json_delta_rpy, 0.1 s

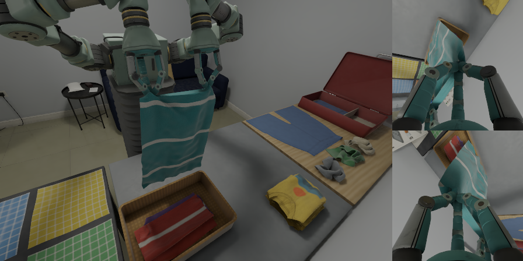R 552 -116 1297, 38 0 -93, -43 88 -18, 0, tips 0 -11 146, 3 3 147, -6 4 146. L 559 64 1297, 37 -1 -93, 50 85 19, 0, tips 0 9 145, 5 -3 146, -9 -3 146. Base. Camera 962 -242 1492, -65 46 -61, 52 85 8

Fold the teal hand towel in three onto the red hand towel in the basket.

{"right": {"grip": 0.29}, "left": {"grip": 0.27}, "base": {"forward": 0.7, "left": -20.9, "turn_left": -0.1}}
